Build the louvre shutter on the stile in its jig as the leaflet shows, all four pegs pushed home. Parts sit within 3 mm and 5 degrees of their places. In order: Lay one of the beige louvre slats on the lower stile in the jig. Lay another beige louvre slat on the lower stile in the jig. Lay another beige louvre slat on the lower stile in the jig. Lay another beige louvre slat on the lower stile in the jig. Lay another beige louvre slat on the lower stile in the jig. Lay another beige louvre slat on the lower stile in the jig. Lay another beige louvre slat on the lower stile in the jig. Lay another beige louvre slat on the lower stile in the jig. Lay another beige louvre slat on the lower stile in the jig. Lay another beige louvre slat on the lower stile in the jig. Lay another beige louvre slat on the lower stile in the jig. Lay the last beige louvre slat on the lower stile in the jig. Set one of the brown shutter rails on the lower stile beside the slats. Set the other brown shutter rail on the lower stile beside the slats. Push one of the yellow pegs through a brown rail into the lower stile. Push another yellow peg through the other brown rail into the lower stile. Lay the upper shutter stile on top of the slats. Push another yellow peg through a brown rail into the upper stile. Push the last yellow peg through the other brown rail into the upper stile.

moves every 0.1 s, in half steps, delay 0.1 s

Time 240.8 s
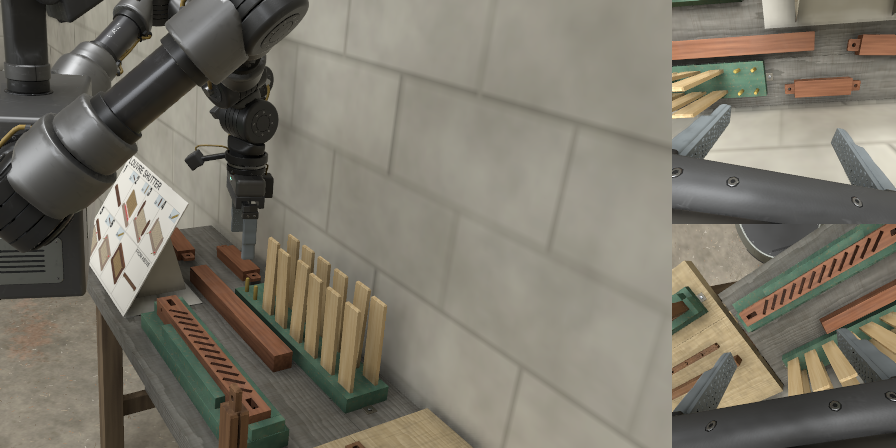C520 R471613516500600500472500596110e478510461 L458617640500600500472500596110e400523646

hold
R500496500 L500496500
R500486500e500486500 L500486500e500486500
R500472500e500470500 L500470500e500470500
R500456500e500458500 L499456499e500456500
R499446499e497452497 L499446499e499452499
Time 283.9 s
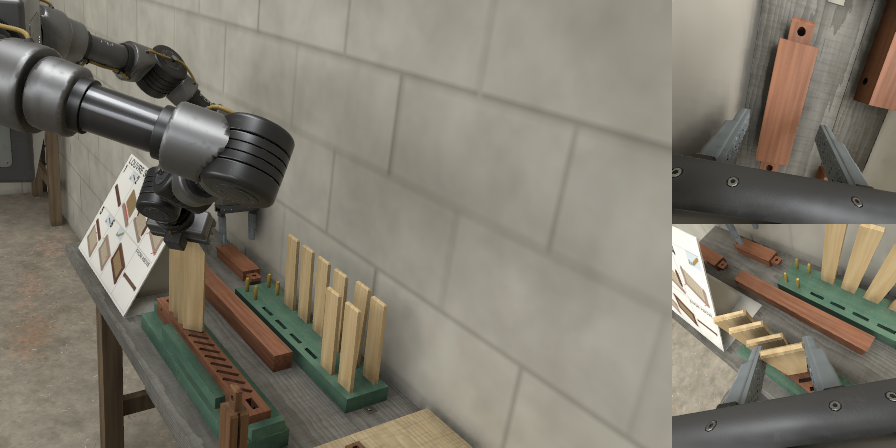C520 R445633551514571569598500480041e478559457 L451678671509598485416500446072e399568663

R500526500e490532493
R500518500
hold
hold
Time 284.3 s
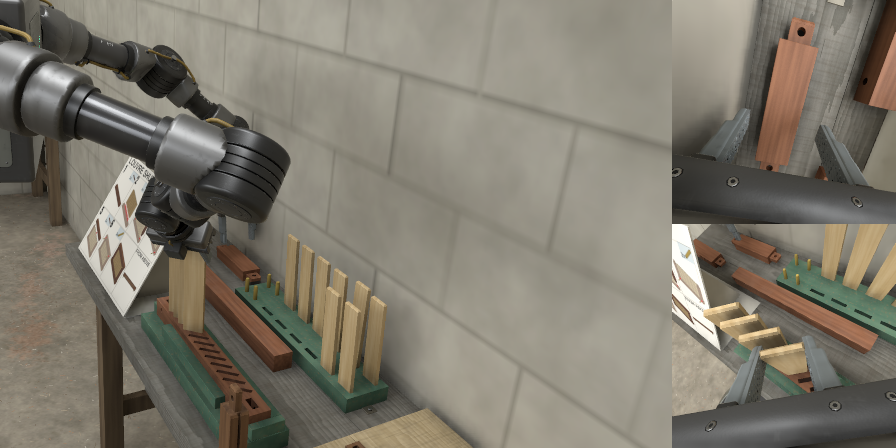C520 R445637551514571569598500480041e477564456 L451678671509599485416500446072e399568663

R499504499499500501500
hold
hold
R499504499
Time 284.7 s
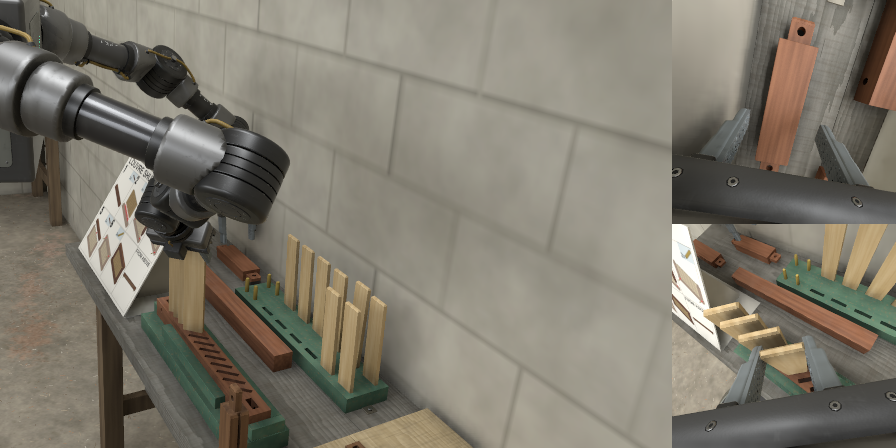C520 R445637551514571569598500480041e477564456 L451678671509598485416500446072e399568663

R499504499499500501511
hold
hold
hold
R500490500
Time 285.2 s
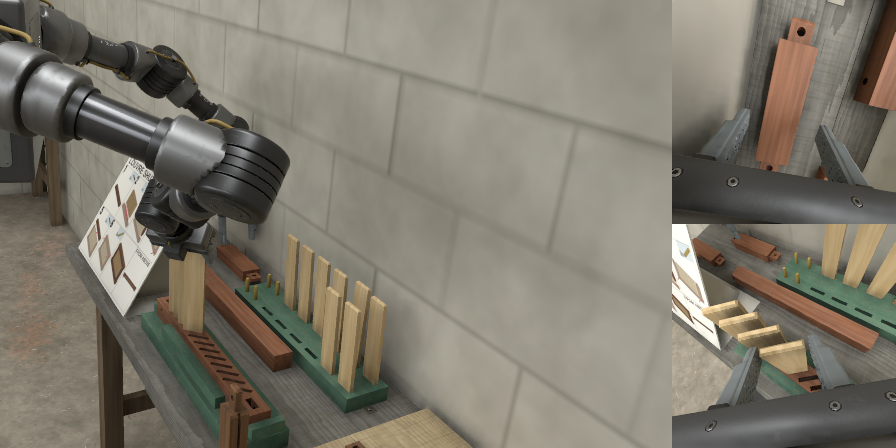C520 R445638551514572568598501480052e477564456 L451678671509598485416500446072e399568663

R500474500
R510456499500504500504
R526442495500510500500
R557450490500520500500
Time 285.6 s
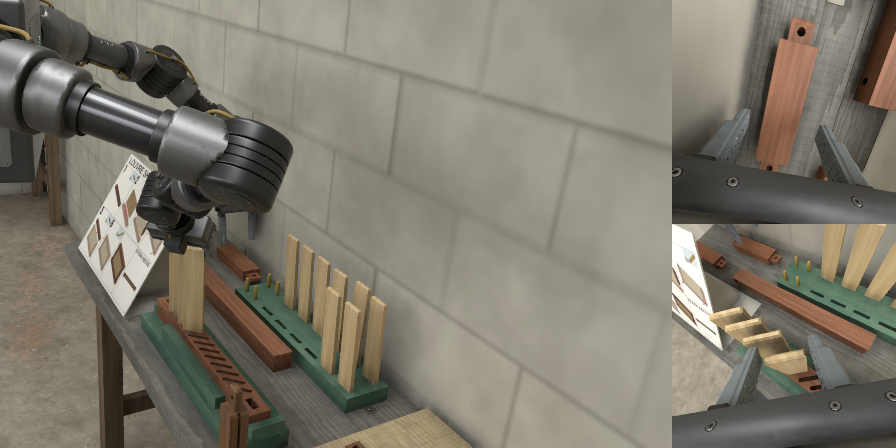C520 R446633551514572568598501479052e478559457 L451678671509599485416500446072e399568663

R592472484500530500500e505440487
R618496480500538500500
R628508476499542499500
R627516474499544499500
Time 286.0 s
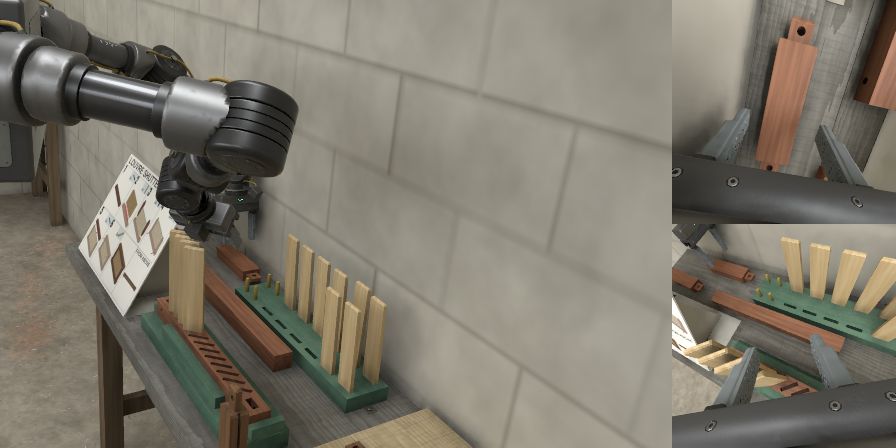C520 R461627549526571565592501461056e480548455 L450678671509598485416500446072e399568663

R622524476499542499500e499498499
R618536477499540499500e500510503
R614546478500540497500e501522510
R611552478501540499500e499530517
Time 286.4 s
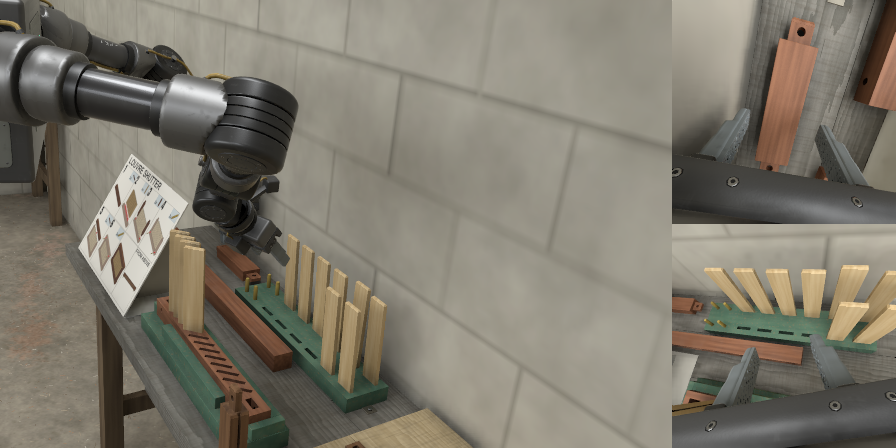C520 R486631544544572554578500437056e479547454 L451678671509599485416500446072e399568663

R605552478500536500500
R591544480499532499500
R564534486499524499500
R537520493500514500500
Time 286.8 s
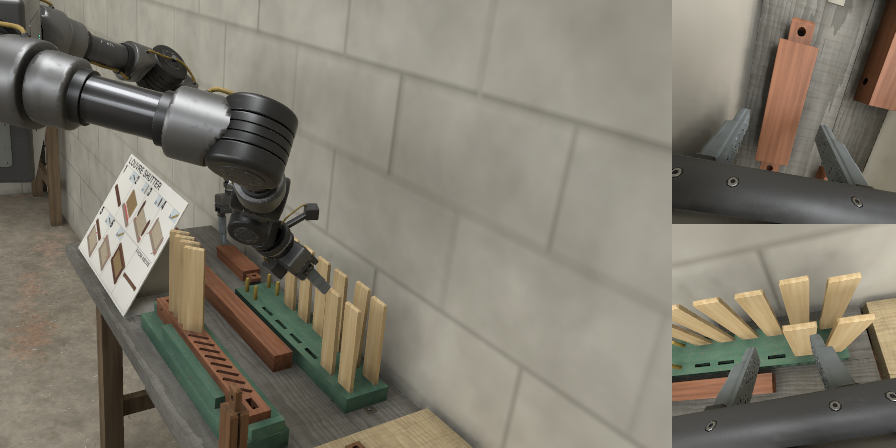C520 R507641540556571542560500420056e479553457 L451678671509599485416500446072e399568663

R516508496
hold
hold
hold
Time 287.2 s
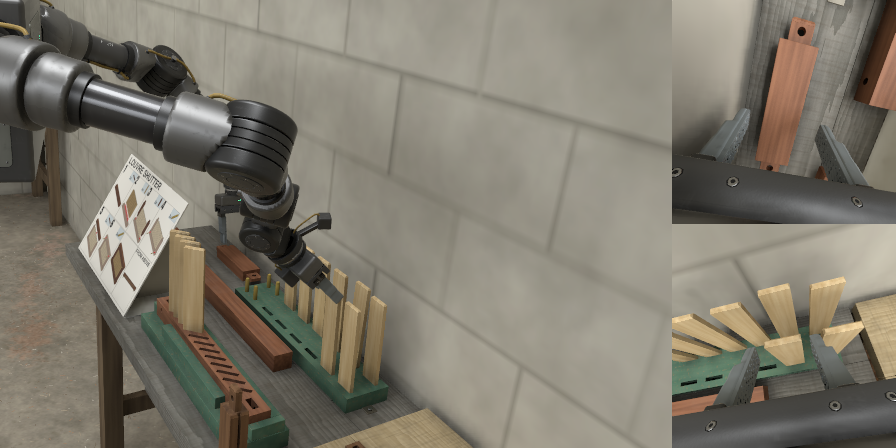C520 R512644539558572538555500416056e479555458 L451678671509598485416500446072e399568663

R505510506500500497500
R512522510502500496500
R514528512502500496500
R515526510502500496474
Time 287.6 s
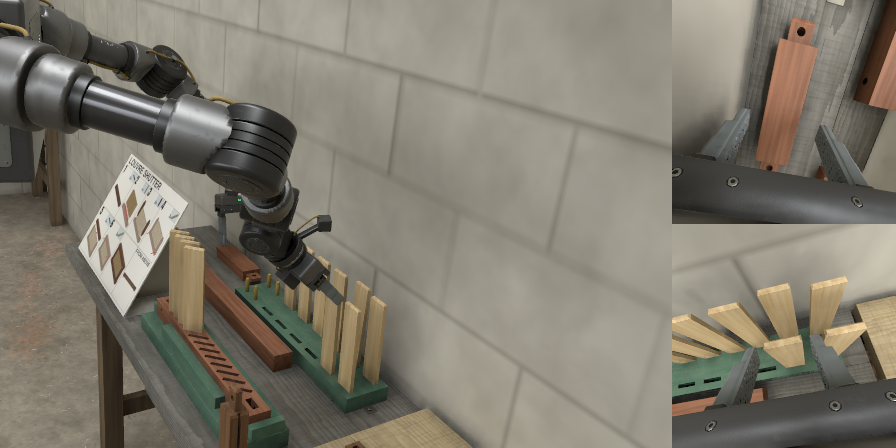C520 R513646539559571539555500416056e479557460 L451678671509598485416500446072e399568663

R510516507502500496500
hold
hold
R500496500
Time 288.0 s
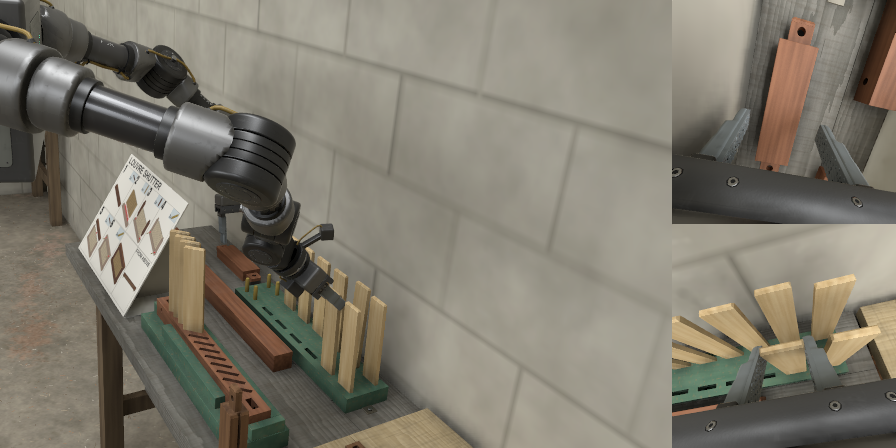C520 R515649541561569539555499416041e479560461 L451678671509598485416500446072e399568663

R500484500
R497466500
R483444499500494500500
R459432500500484500500e507444472
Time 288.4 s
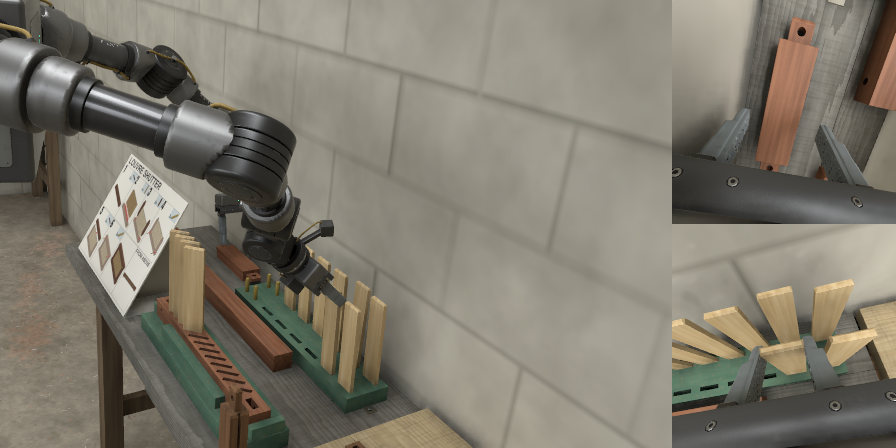C520 R515646541561569539555499416041e479558461 L451678671509598485416500446072e399568663

R423442503500466503500e501450460
R394462504498454504500e493480443
R377474503497446503500e487506433
R374476503499444501500e486506442
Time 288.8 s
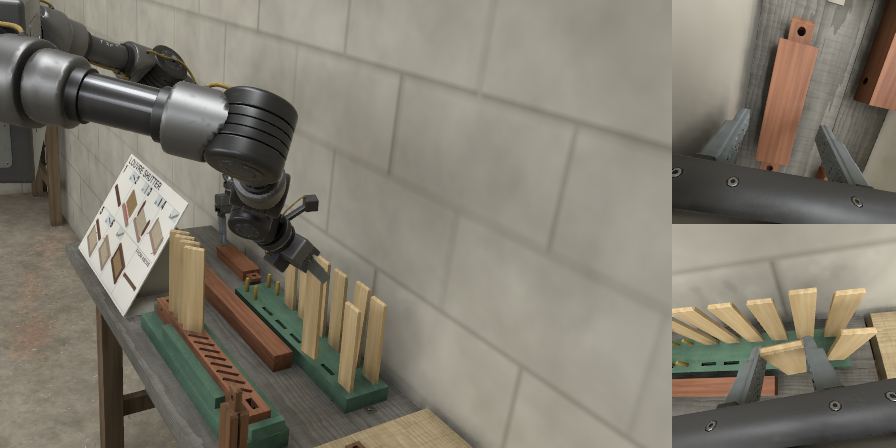C520 R502635541552570550570499428041e479550453 L451678671509598485416500446072e399568663

R374478503499442501500e491492456
R373478505500444503500e492490469
R375484507500452503500e496496487
R382490509500462503500
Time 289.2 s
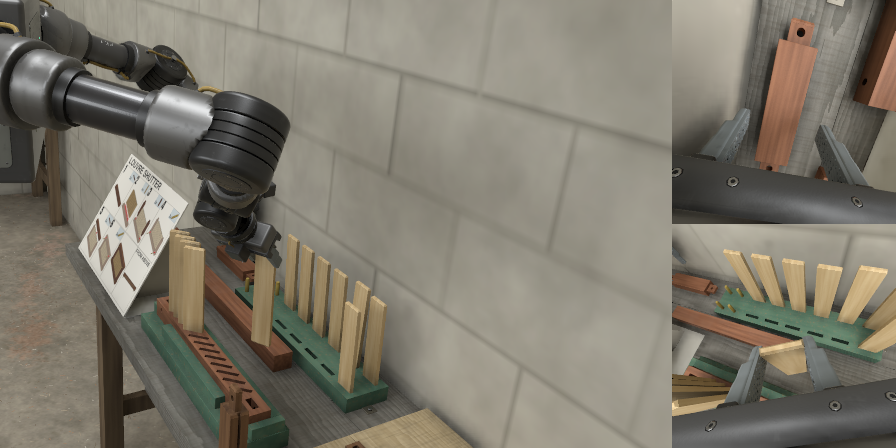C520 R478631542530571564591499459041e477550444 L451678671509599485416500446072e399568663

R391496512499472501500
R402502513500482500500
R425504510
R449506510
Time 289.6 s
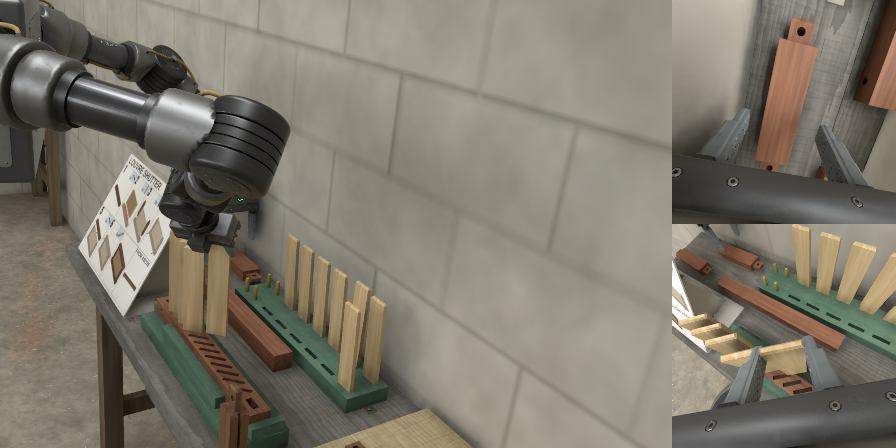C520 R456630544516571568598499478041e477553446 L451678671509598485416500446072e399568663

R473502506
R489502502
hold
hold
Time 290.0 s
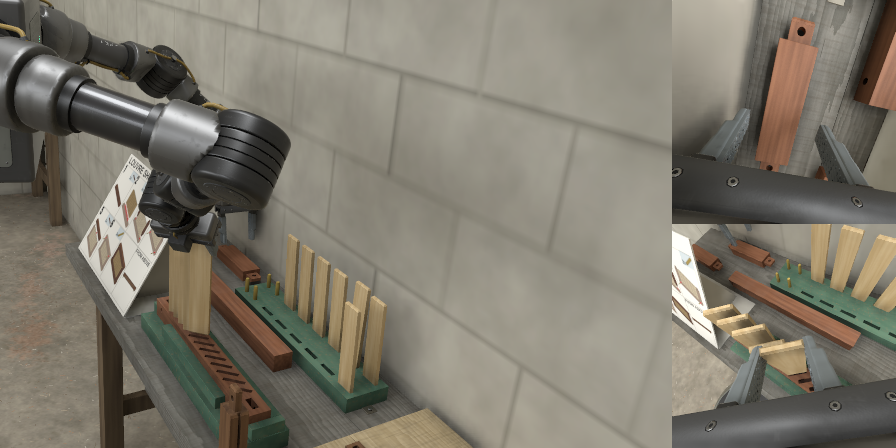C520 R449630545515571569598499479041e477557449 L451678671509598485416500446072e399568663

hold
R499504499500498500500
R500508497
R500518497
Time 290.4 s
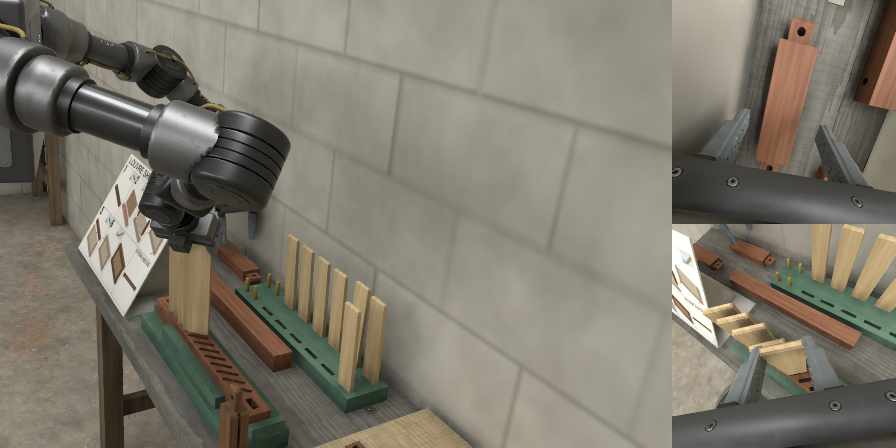C520 R449631545515571569598499479041e477557449 L451678671509598485416500446072e399568663

R500524497e495522494
R499528499e495526494
R499528499e494524497
R500518500
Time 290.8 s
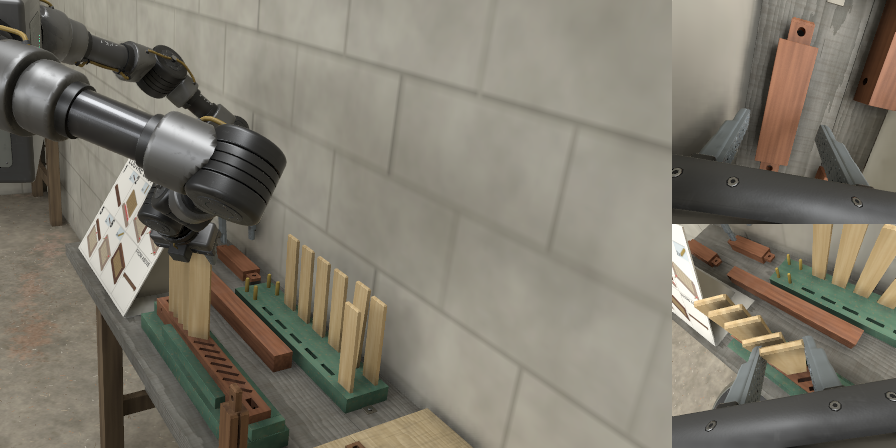C520 R449636545515571569598499480041e476561447 L451678671509598485416500446072e399568663

hold
R500502500
hold
hold
R500502500500500500511
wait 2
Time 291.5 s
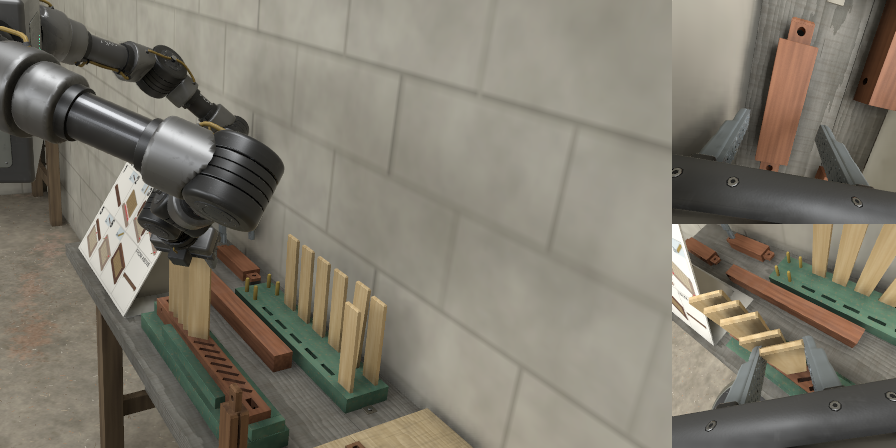C520 R449637545515571569598499480041e476563447 L451678671509598485416500446072e399568663

hold
hold
hold
R499490499
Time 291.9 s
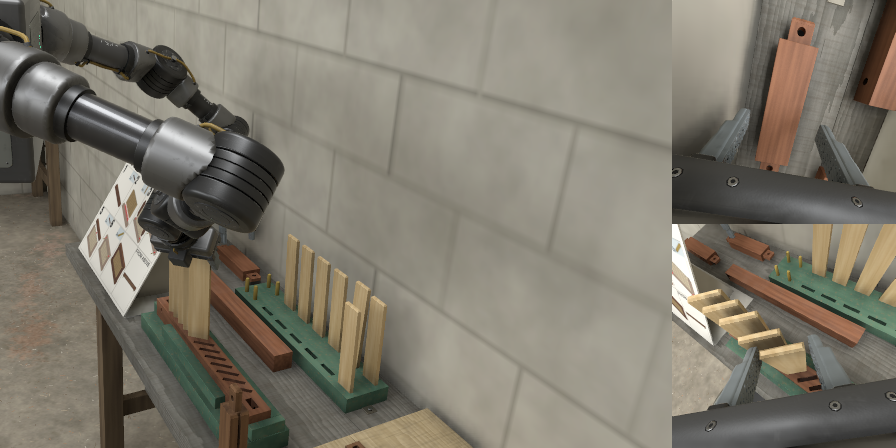C520 R449637545515571569598499480052e476563447 L451678671509598485416500446072e399568663

R499476499
R507458499500502500504
R520442495500506500500
R547446489500514500500
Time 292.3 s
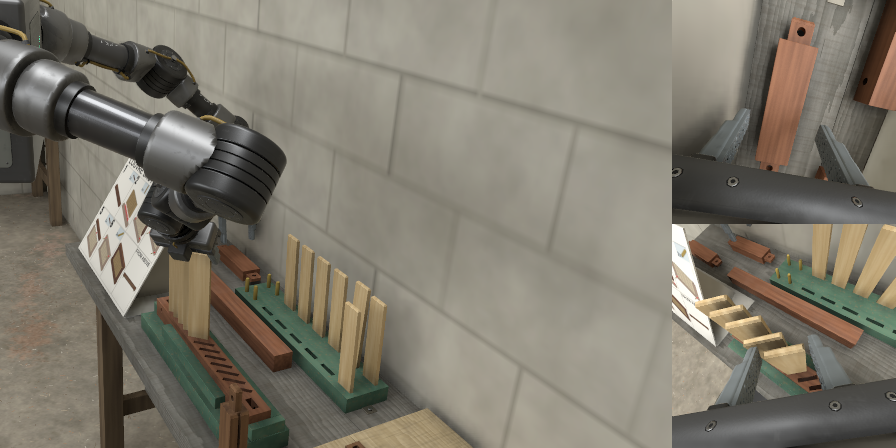C520 R449633545515571569598500479052e477559447 L451678671509599485416500446072e399568663

R581470478500526500500e501444483
R607494471500534500500
R618504468500536500500
R620510467499536501500
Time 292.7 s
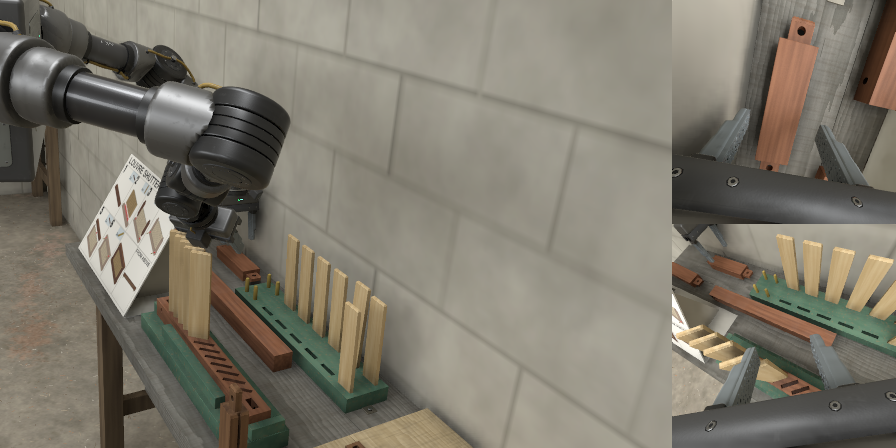C520 R463626541525570566594500465056e477549444 L450678671509598485416500446072e399568663

R616512468500536500500
R611520469500536500500e499496493
R610530468500536500500e500504500
R608538469500534500500e501512510
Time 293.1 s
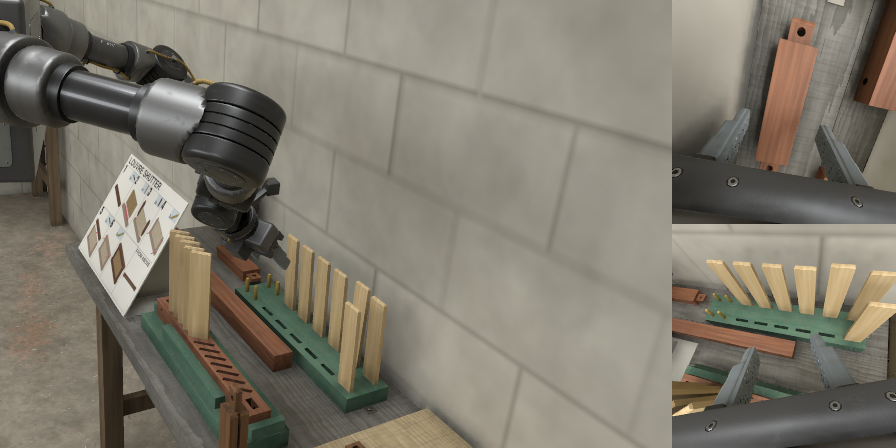C520 R486629535540571558582500443056e476547440 L451678671509599485416500446072e399568663

R606546469499534499500
R603550469499534499500
R599546471500532500500
R583538474500526500500
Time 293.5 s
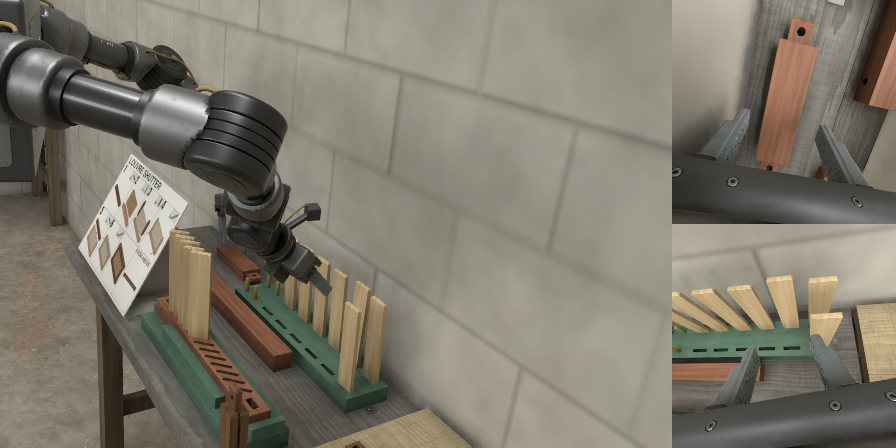C520 R508637529553571547567500426056e477550442 L451678671509599485416500446072e399568663

R560526482500520500500
R533516488499512499500
hold
hold
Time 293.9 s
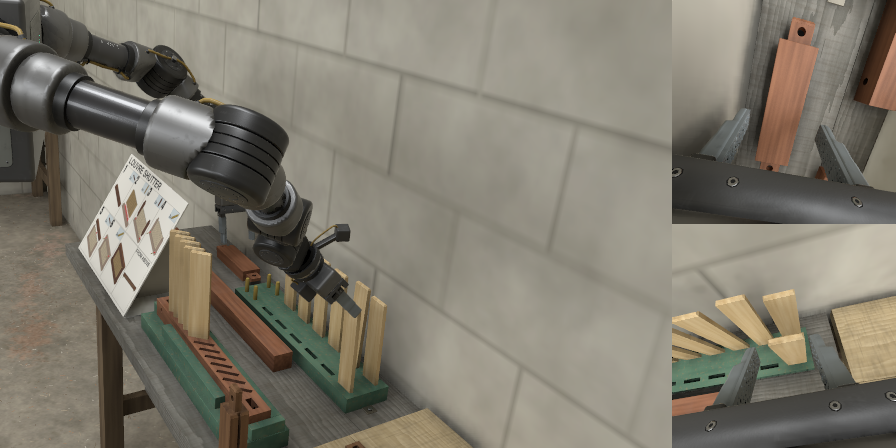C520 R521643525558571539555500417056e477555445 L451678671509599485416500446072e399568663

hold
R500500500
hold
R503506503
R510516507501500499500
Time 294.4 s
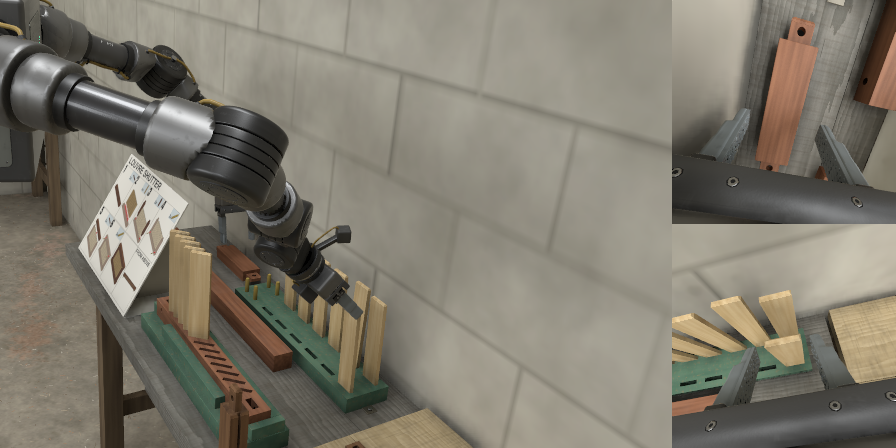C520 R521643525559571539555500416056e477555445 L451678671509598485416500446072e399568663

R514524512503500497500
R519528512503502497500
R514522509503502497474
R507510504501500499500
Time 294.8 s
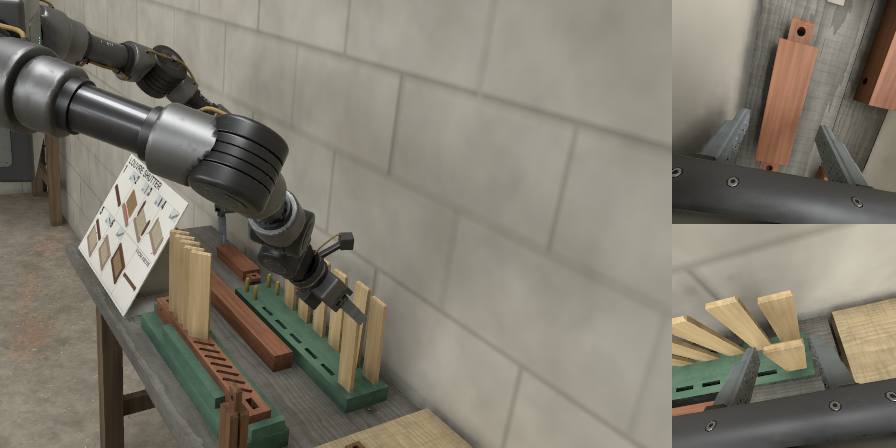C520 R523648527560570539555500416056e477559448 L451678671509598485416500446072e399568663

R500502500
hold
hold
hold
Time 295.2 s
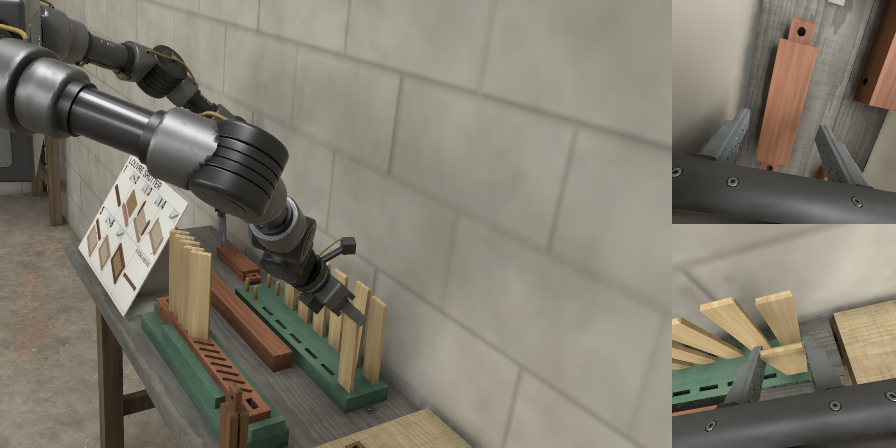C520 R524649527560569540555500416041e477560449 L451678671509598485416500446072e399568663

R500492500
R500478500e504480499
R493456501500498500500e505464490
R480436502500492500500
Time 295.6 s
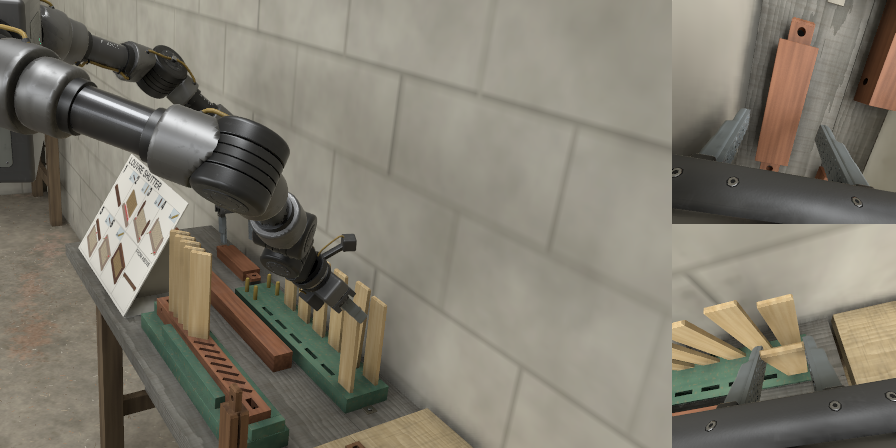C520 R524646527560569540555500416041e477559449 L451678671509599485416500446072e399568663

R452436507499482501500
R419454513499468501500
R393472518499458501500e487492454
R383480519499452501500e485502451
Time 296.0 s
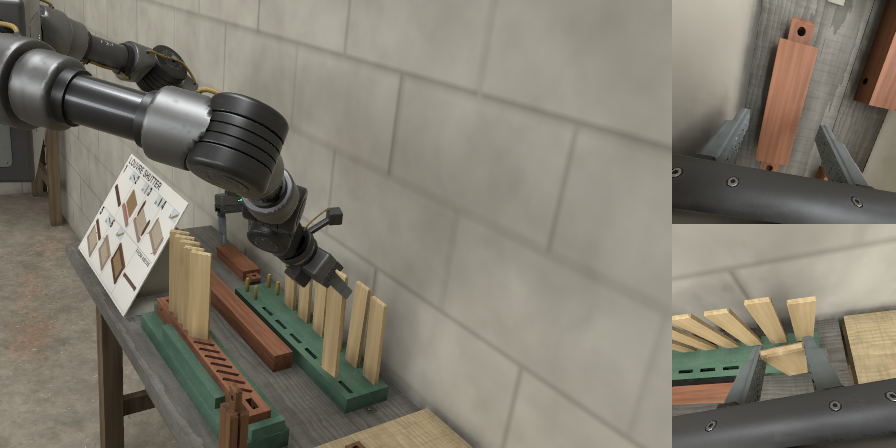C520 R513636529554570548567500425041e477550443 L451678671509598485416500446072e399568663

R385480520500452500500
R383480522500452500500
R380482522499452501500
R383482519499454501500
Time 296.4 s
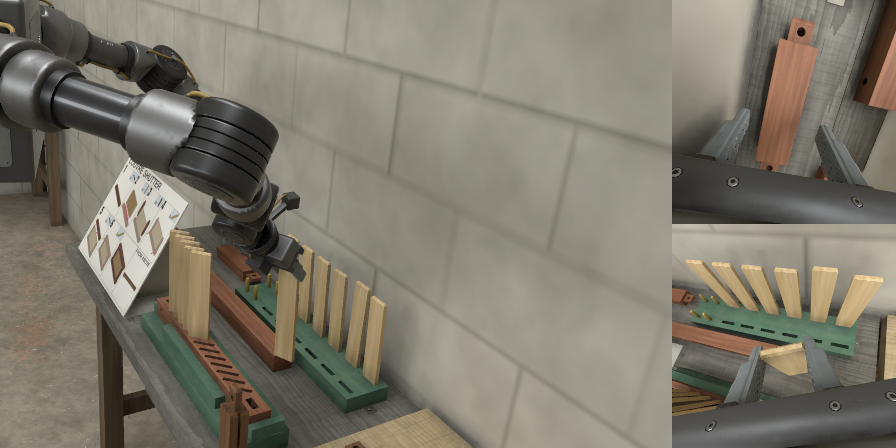C520 R490632533536570561587499450041e474551435 L451678671509599485416500446072e399568663

R386484516500458503500e499494496
R392490516501466501500e503500503
R399496518501476501500
R405502518500484500500
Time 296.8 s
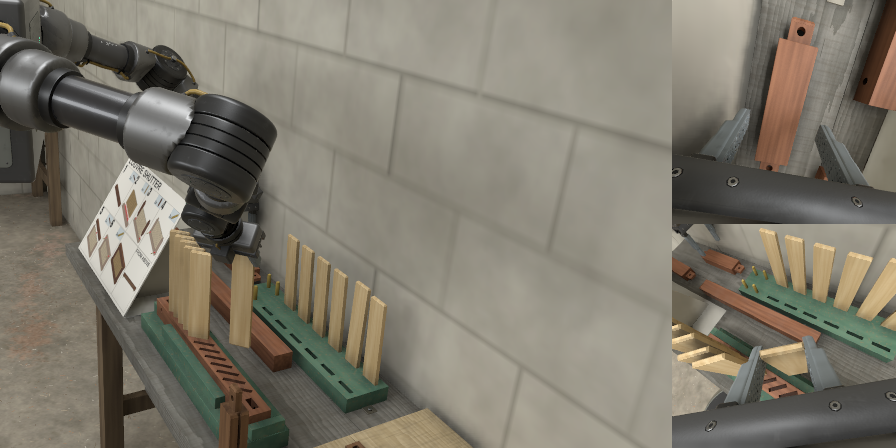C520 R468629536518571568597500474041e474550434 L451678671509599485416500446072e399568663

R422504516
R442504511500496500500
R466504507
R486502502
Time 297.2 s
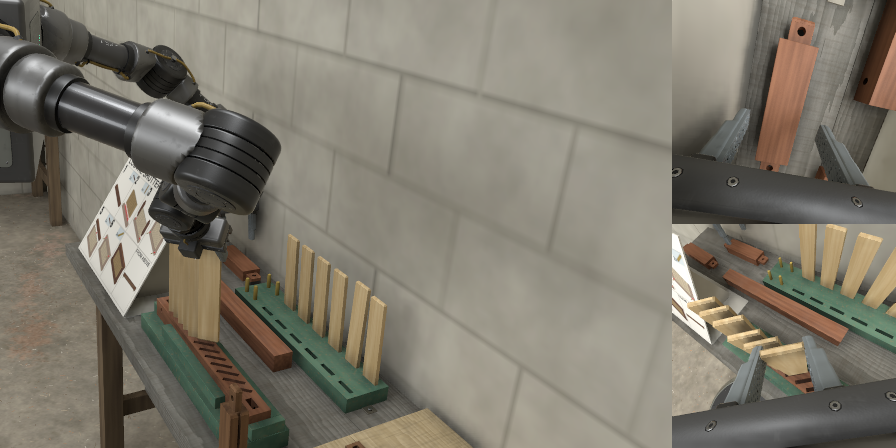C520 R454630539514571569598500480041e475555439 L451678671509598485416500446072e399568663

hold
hold
hold
R499504501499500501500
R499510501
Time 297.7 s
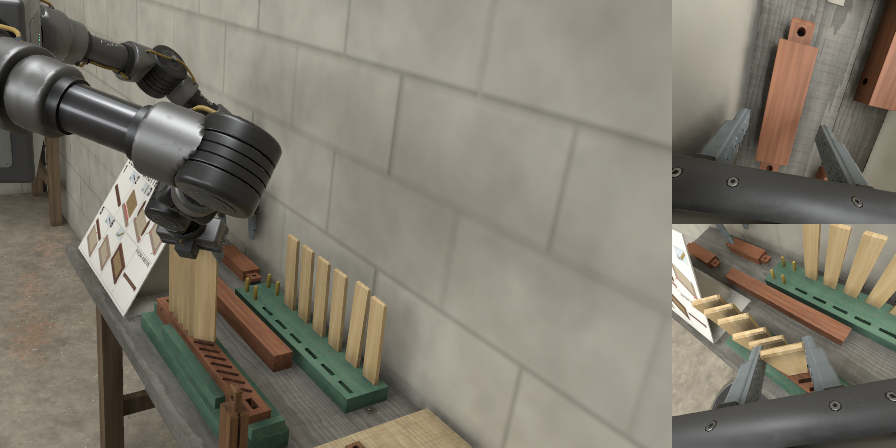C520 R453630539514571569598500480041e475556439 L451678671509599485416500446072e399568663

R499518501
R500524500
R500528500
R499528499
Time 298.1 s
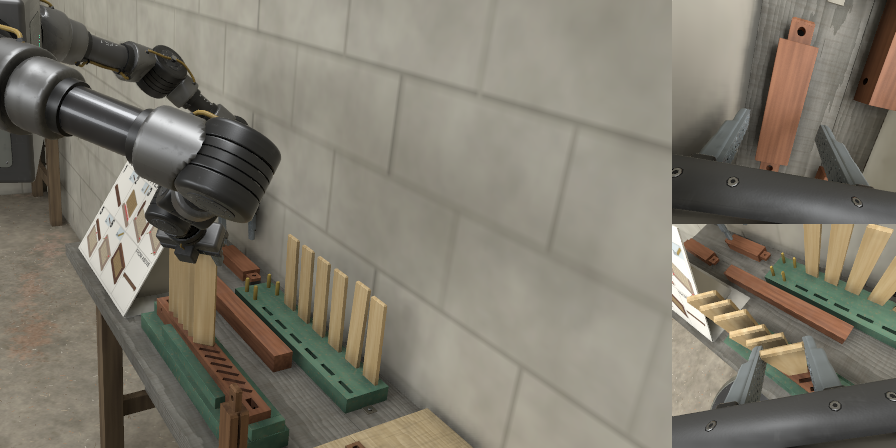C520 R453633540514571569598500480041e475558440 L451678671509598485416500446072e399568663

R499518499
hold
hold
R500502500499500501511
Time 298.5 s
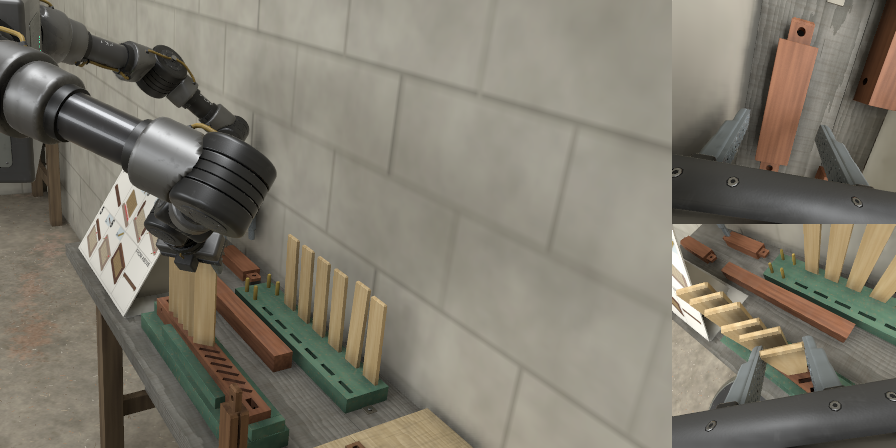C520 R453637540514571569598500480041e474562439 L451678671509598485416500446072e399568663

hold
hold
hold
R499498499
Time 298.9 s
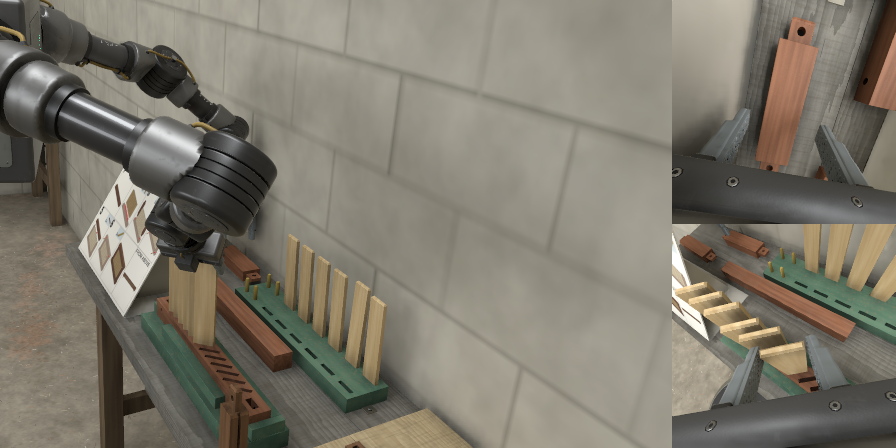C520 R453637540514571569598500480052e474562439 L451678671509598485416500446072e399568663

R500484500e504484504
R501468501500502500504e508470506
R507448513500506500500e518448525
R516440529500510500500e523436547
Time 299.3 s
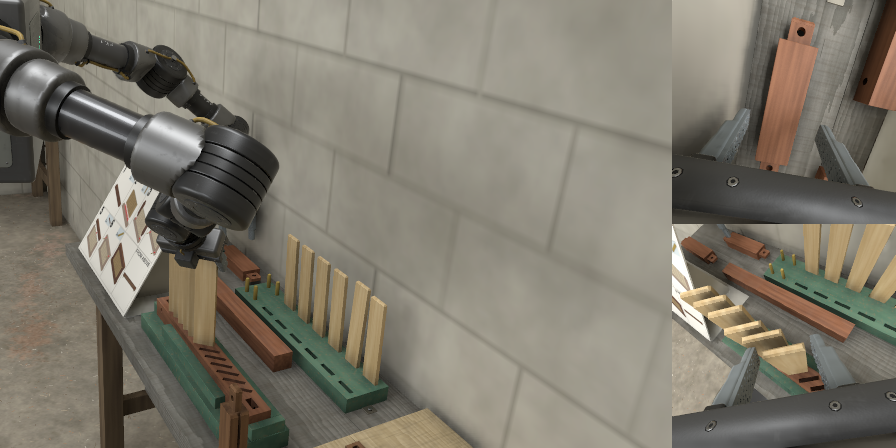C520 R453634540514571569598501479056e475559440 L451678671509599485416500446072e399568663

R532456560500520500500e530442590
R548484586500530500500e529454630
R556502601499536499500e519466655
R559504604499536499500e508468654
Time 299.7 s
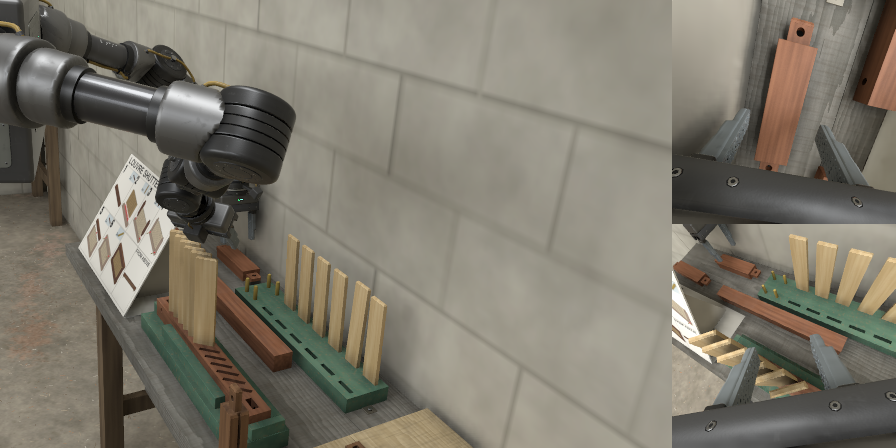C520 R458626550522571567594501467056e480549456 L450678671509599485416500446072e399568663

R556508601500536500500e497478646
R556514598500536500500
R554526595499536499500
R552536591499536499500
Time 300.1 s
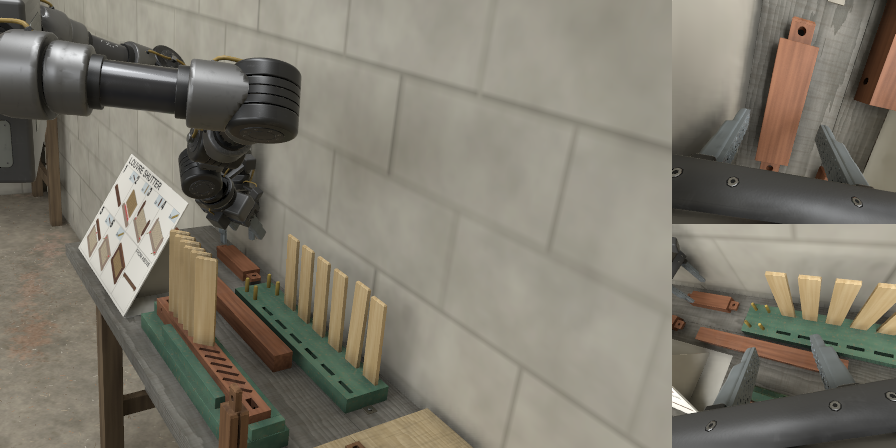C520 R470628570538571559584501445056e480544484 L451678671509598485416500446072e399568663

R551544589499536499500
R552546588500534500500
R548546586500532500500
R546544578500530500500
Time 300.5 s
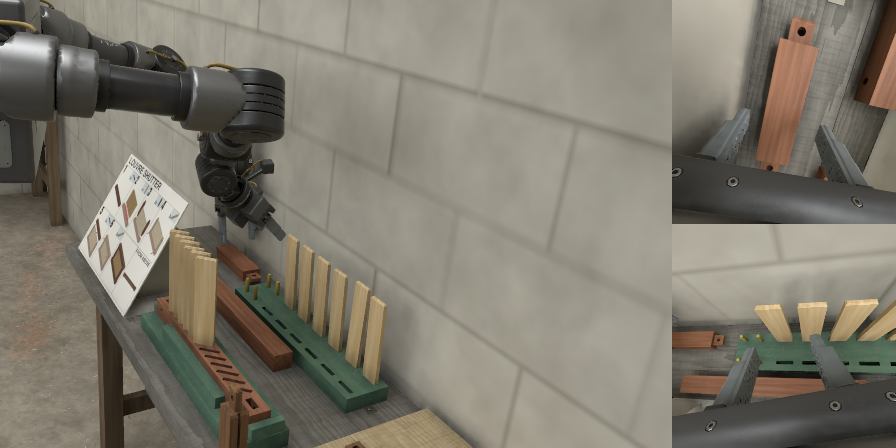C520 R481636589551571548569500427056e473552506 L451678671509598485416500446072e399568663

R534534559499524499500
R523524539499516499500
R511514520500508500500
hold
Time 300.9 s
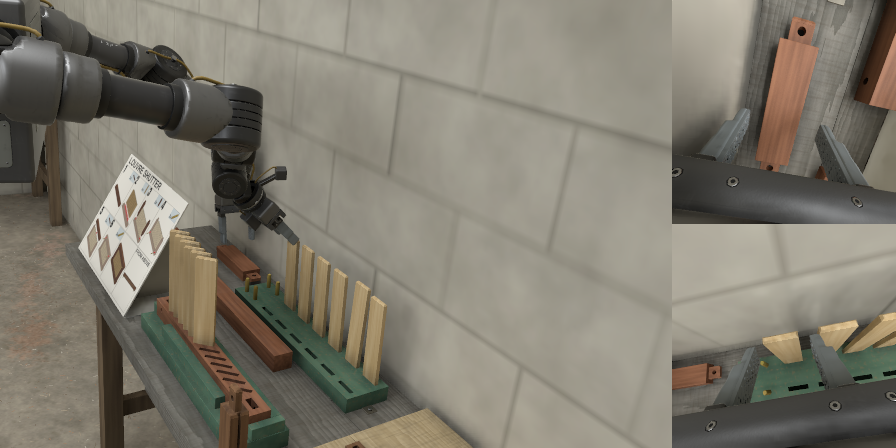C520 R488643602559571539555500417056e463561521 L451678671509598485416500446072e399568663

hold
hold
hold
R507510504501500499500
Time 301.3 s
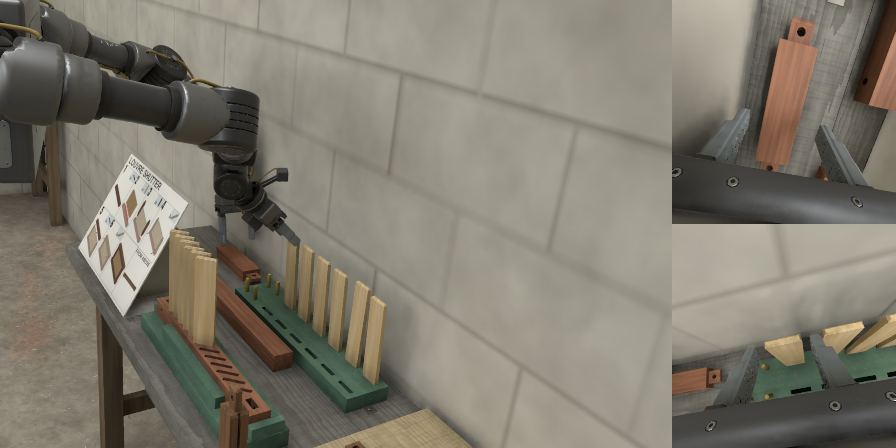C520 R488643602559571538554500416056e462562522 L451678671509599485416500446072e399568663

R513522507502500496500
R517528509503500494500
R517526509
R511516506
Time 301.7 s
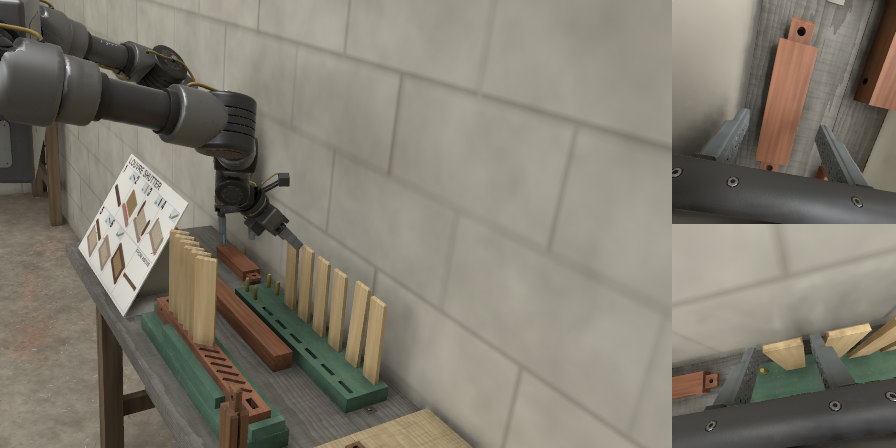C520 R490647604560570539554500416056e461564523 L451678671509598485416500446072e399568663

R504506502501500499500
hold
R499500499500500500474
hold
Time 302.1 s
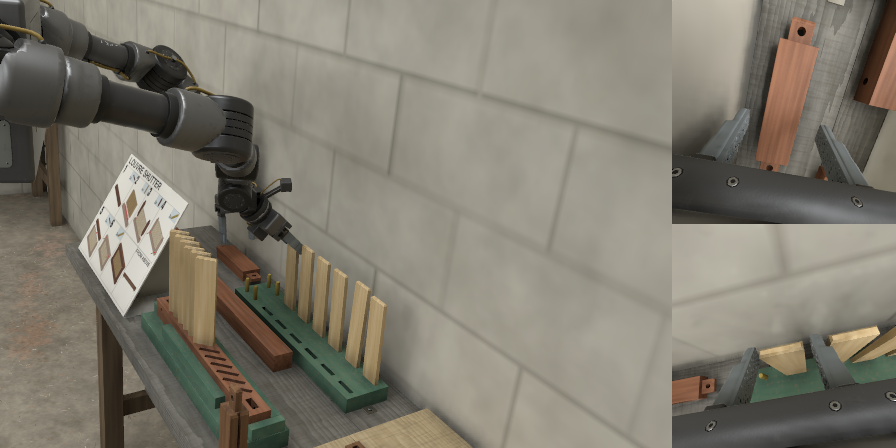C520 R492649604561569539554500416056e460566523 L451678671509598485416500446072e399568663

hold
hold
R500496500
R499484499
